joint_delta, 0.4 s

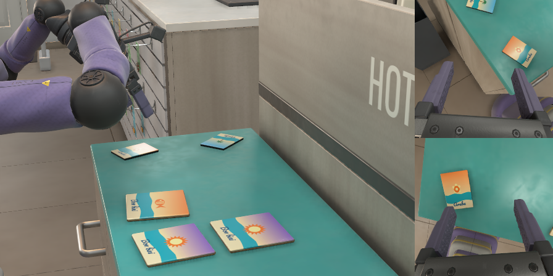R joints 102 26 -67 119 -103 101 68, 376 -9 112, 41 16 -90, 35 -94 -1, 68. L joints 28 68 18 137 -90 78 9, 357 190 145, 64 -48 -60, -61 -79 -2, 68. Torso joints 200. Camera 241 -1167 442, 21 92 -32, 97 -23 -3

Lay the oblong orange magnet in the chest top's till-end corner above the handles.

R508581538541525506466501 L499499501499500501498500
